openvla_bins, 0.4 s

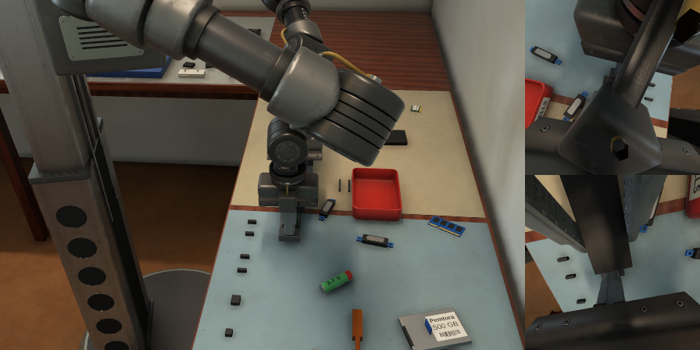R 54 104 1090, 5 79 61, 100 2 -10, 0. L 66 42 1127, 0 100 8, -100 -1 10, 43. Base. Camera 779, -4 -79 -61

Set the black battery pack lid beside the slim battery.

127 103 116 128 128 128 49 161 88 179 128 128 128 86 128 128 128
